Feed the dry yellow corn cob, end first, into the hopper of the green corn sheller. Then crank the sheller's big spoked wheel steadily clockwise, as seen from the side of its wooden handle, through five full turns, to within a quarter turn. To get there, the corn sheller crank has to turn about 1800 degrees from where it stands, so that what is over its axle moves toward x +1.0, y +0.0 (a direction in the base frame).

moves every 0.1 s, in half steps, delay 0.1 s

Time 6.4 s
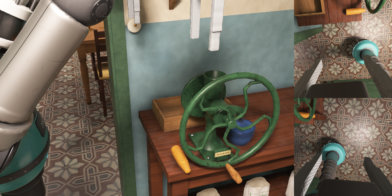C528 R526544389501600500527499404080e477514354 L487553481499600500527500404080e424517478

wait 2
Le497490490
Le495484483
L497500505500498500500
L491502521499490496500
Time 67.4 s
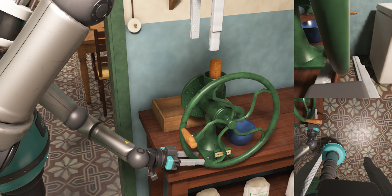C528 R526544389501600500526499404080e477514354 L542670449592527528530496405036e431630462

L500498500500500500464
hold
hold
hold
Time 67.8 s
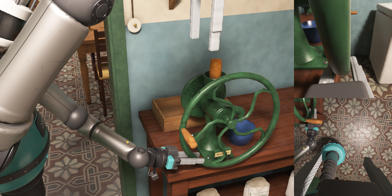C528 R526544389501600500526500404080e477514354 L542670449592527528530496405022e431630463

L498498501500500500500
L489488499501498502500
L479474498502498506500
L465452493502496508500
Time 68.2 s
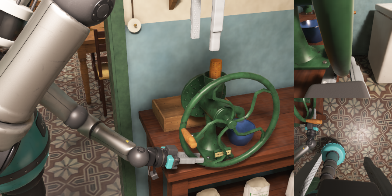C528 R527544389501600500527500404080e477514354 L542670449592528526529494404020e431630464

L454430490505496509500
L452408491505496509500e486478541
L456392491503496512500e499470542
L469382494504498513500e513468534
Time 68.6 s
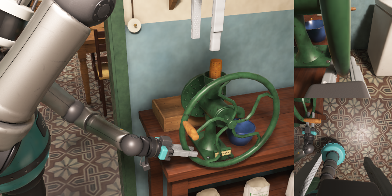C528 R527544389501600500526500404080e477515354 L535659447589537526529496404020e427627471

L482380497506498513500e530466525
L498378501503500512500e545464519
L511380503501500512500e556458514
L527380507501502510500
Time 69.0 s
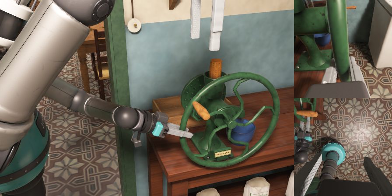C528 R527544389501600500526500404080e477514354 L530638446584547526530500404020e432620477

L541384512500502508500
L556392514498502509500
L567398519496502509500
L579408522496502509500
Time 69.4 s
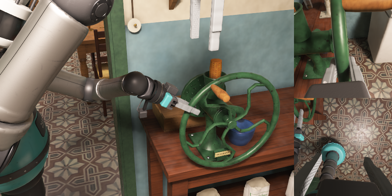C528 R526544389501600500527499404080e477514354 L536619448580555525528502404020e446610477

L589418523496502507500
L598432525497502505500
L603446528495502505500
L601462526497502505500
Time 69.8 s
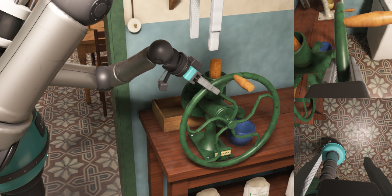C528 R526544389501600500526499404080e477514354 L551604452574563522527503404020e460597471

L594474524497502503500
L574482519
L556486514499500496500
L535488507
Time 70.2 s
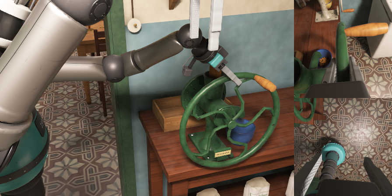C528 R526544389501600500527499404080e477514354 L570599457569570520525503403020e470585462

L522488504
hold
hold
hold
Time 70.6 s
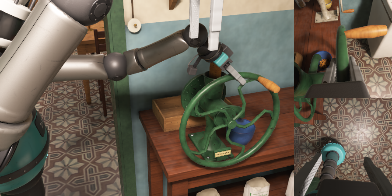C528 R526544389501600500526499404080e477514354 L573599458568570520525503403020e472583460

L511486501498500492526
L504486499
L481488493502500491500e484516525
L457490479503500489500e473532537
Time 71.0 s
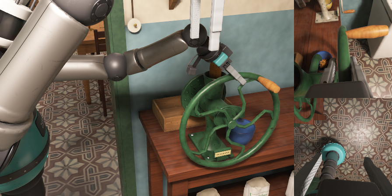C528 R526544389501600500526499404080e477514354 L572598459569570520525503403029e471584461

L426520479502498491500e457554547
L411528479501498489500
L407542478504498491500
L410552475504496491500
